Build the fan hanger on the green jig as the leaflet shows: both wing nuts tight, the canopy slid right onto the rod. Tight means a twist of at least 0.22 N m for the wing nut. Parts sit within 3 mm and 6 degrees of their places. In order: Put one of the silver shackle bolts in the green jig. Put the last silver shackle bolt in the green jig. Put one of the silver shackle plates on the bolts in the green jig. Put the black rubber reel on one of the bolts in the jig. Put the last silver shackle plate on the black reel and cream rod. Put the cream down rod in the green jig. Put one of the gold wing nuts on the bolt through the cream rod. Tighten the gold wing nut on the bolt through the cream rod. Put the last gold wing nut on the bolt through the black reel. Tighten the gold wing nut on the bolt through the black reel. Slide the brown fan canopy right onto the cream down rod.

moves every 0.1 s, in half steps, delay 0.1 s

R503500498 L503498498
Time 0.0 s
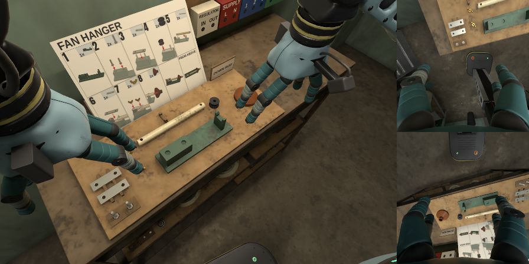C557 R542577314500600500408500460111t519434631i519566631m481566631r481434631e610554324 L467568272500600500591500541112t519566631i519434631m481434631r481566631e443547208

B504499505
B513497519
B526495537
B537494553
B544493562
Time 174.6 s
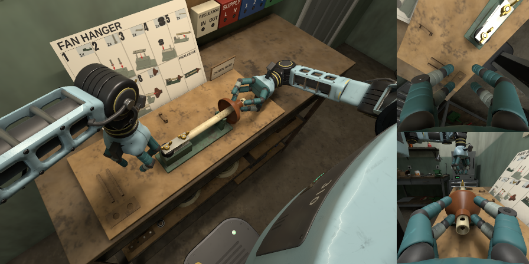C557 R540631360422500437437500578037t518473631i519527631m481523629r481478629e625602337 L471617301500600500597500477030t519523631i519477631m481477631r481523631e439548233

Rr500498501
Rm500503501r500497501
Rr500497501
Rr500497501
hold
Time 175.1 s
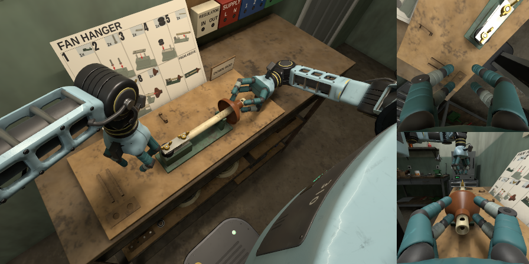C557 R540631360422500437437500578037t518473631i519527631m481527631r481473631e625602337 L471617301500600500597500477030t519523631i519477631m481477631r481523631e439548233

hold
R495498491
R490498487
R489498486
R491498489
R493498493
R496498493
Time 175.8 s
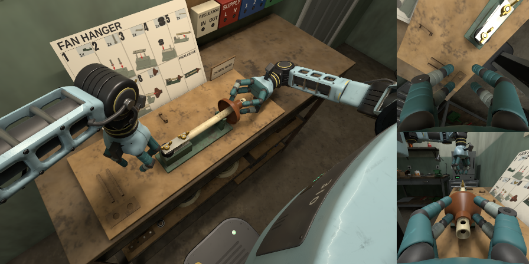C557 R539631358422500437437500578037t518473631i519527631m481527631r481473631e626602337 L471617301500600500597500477030t519523631i519477631m481477631r481523631e439548233

hold
hold
hold
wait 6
R507498503e498494508
R518498510
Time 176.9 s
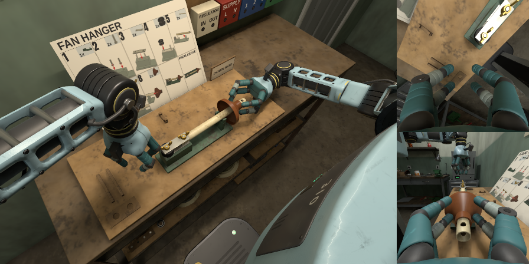C557 R538631358422500437437500578037t518473631i519527631m481527631r481473631e626602337 L471617301500600500597500477030t519523631i519477631m481477631r481523631e439548232

R537496526
R555492539
R565478549
R568460550
R564442547
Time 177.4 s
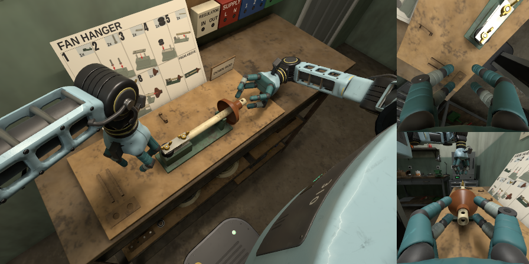C557 R548628366422500438438500578037t518473631i519527631m481527631r481473631e627599339 L471617301500600500597500477030t519523631i519477631m481477631r481523631e439548233

R557434540
R545440531
R531454521
R518472510
hold
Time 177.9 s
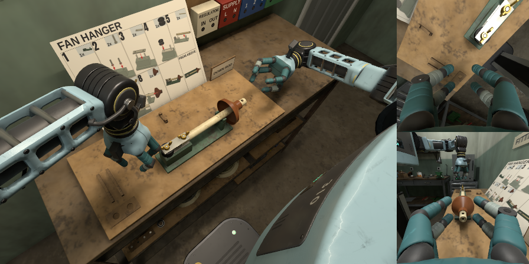C557 R556618372422500437437500578037t518473631i519527631m481527631r481473631e630594341 L471617301500600500597500477030t519523631i519477631m481477631r481523631e439548233

hold
hold
hold
hold
hold
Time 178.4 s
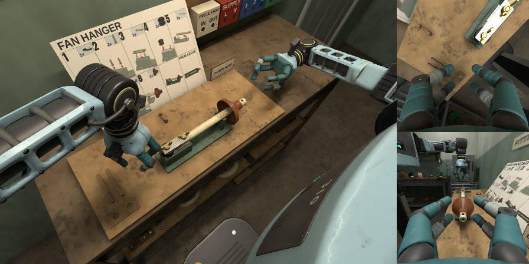C557 R556618373422500437437500578037t518473631i519527631m481527631r481473631e630593341 L471617301500600500597500477030t519523631i519477631m481477631r481523631e439548233

hold
hold
hold
hold
hold
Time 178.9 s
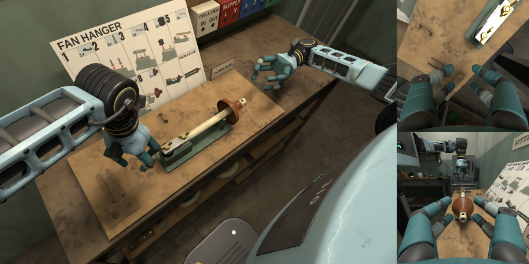C557 R556618373422500437437500578037t518473631i519527631m481527631r481473631e630593341 L471617301500600500597500477030t519523631i519477631m481477631r481523631e439548233

done
